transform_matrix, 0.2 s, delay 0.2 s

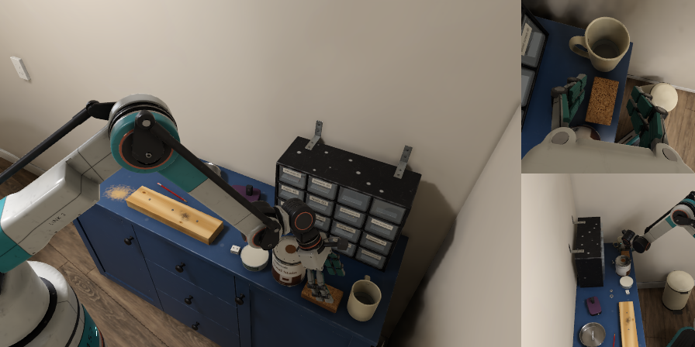R 786 -34 92, 33 -33 -88, -71 -71 0, 84. Camera 449 -493 974, 21 72 -66, 96 -28 0
matrix: 0.624 -0.708 0.329 0.786 -0.627 -0.706 -0.330 -0.034 0.466 0.000 -0.885 0.092; gripper: 0.084

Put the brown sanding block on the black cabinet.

matrix: 0.624 -0.708 0.329 0.797 -0.627 -0.706 -0.330 -0.041 0.467 0.000 -0.885 0.055
